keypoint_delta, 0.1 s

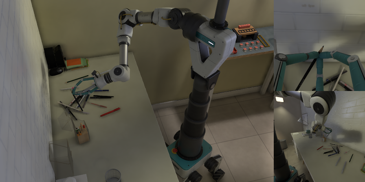R -355 1324 1253, -91 38 -16, 2 42 91, 0, tips 0 -8 199, 4 4 199, -5 4 199. Base. Camera 1554, 0 72 69, 100 0 0

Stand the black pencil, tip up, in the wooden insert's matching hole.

R526491477506468456497461447t500507498i492494496m509494496 B500500500
